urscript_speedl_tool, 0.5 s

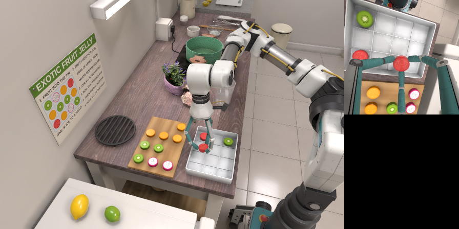R 117 733 585, 11 97 -21, -56 -12 -82, 34, tips 0 -25 199, 20 11 200, -20 11 200. Base. Camera 808, 0 69 72, 100 0 0

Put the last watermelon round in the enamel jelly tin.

speedl(in_tool([0.136, 0.026, 0.102, -0.05, 0.10, -0.07]), a=5)
rq_move(226)
set_thumb([0.000, 0.000, 0.000])
set_index([0.000, 0.000, 0.000])
set_middle([0.000, 0.000, 0.000])
set_base([0.000, 0.000, 0.000])
